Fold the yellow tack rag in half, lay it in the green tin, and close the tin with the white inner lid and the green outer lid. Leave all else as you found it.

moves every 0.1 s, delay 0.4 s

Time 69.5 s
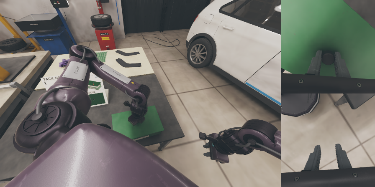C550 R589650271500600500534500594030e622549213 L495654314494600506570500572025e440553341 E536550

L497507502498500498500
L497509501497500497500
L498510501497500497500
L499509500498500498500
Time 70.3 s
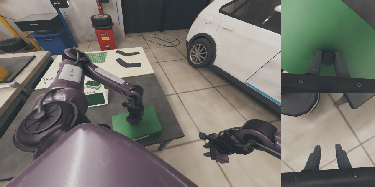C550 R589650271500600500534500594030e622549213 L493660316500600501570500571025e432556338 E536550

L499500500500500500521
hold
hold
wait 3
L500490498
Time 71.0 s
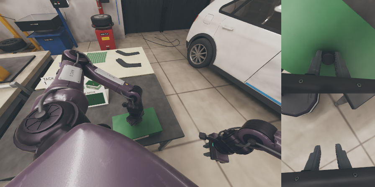C550 R589650271500600500534500594030e622549213 L493661316500600500570500571025e431557338 E536550

L500474498
Re499500501 L500462499e493483498
L499456499
L499455499
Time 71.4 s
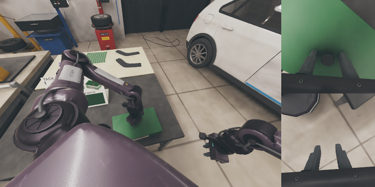C550 R589650271500600500534500594030e622549213 L493661316500600500570500571046e431557338 E536550

L499459499e494481497
L499470499e497483498
L499486499
hold
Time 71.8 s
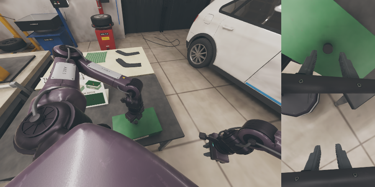C550 R589650271500600500534500594030e622549213 L493646316501600500570500571046e427550337 E536550

hold
hold
L500500499
hold
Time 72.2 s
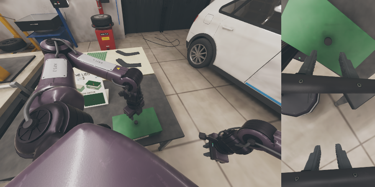C550 R589650271500600500534500594030e622549213 L492634316500600500570500571046e425545336 E536550

hold
hold
hold
hold
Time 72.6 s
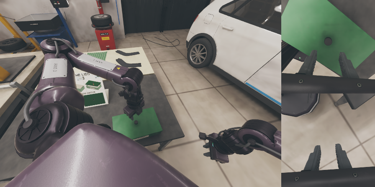C550 R589650271500600500534500594030e622549213 L492634316500600500570500571046e425545336 E536550

hold
hold
hold
hold
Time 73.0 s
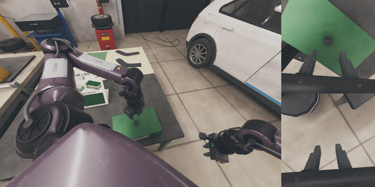C550 R589650271500600500534500594030e622549213 L493634316500600500570500571046e425545336 E536550

done
